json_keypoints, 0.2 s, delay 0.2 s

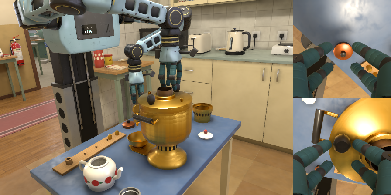R 483 10 258, 0 0 -100, 30 -95 0, 29, tips 19 -23 131, 19 23 131, -19 23 131, -19 -23 130. L 232 97 131, 0 0 -100, 77 -64 0, 28, tips 19 22 131, 19 -22 131, -19 -22 131, -19 22 131. Base. Camera 910 -620 476, -62 72 -33, 77 64 -6
{"right": {"points": [482.5, 10.0, 377.9, 475.4, 33.3, 257.8, 490.1, -13.8, 258.0], "thumb": [18.5, -22.8, 130.8], "index": [18.6, 22.8, 131.3], "middle": [-18.6, 22.9, 130.8], "ring": [-18.6, -23.4, 130.5]}, "left": {"points": [231.6, 97.5, 251.2, 249.9, 82.2, 131.3, 213.3, 112.6, 131.2], "thumb": [19.0, 22.0, 131.3], "index": [18.6, -21.8, 131.2], "middle": [-18.6, -21.8, 131.1], "ring": [-18.6, 21.9, 131.2]}, "base": [0.0, 0.0, 0.000]}

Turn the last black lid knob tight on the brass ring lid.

{"right": {"points": [482.6, 9.9, 377.9, 478.9, 22.5, 257.9, 486.9, -3.2, 258.0], "thumb": [18.5, -16.8, 130.8], "index": [18.6, 20.4, 130.9], "middle": [-18.6, 15.1, 130.9], "ring": [-18.6, -16.6, 130.6]}, "left": {"points": [231.7, 97.4, 251.2, 250.0, 82.3, 131.2, 213.5, 112.6, 131.2], "thumb": [18.9, 22.1, 131.4], "index": [18.6, -22.1, 131.3], "middle": [-18.6, -22.1, 131.1], "ring": [-18.6, 22.2, 131.3]}, "base": [0.0, 0.1, 0.000]}
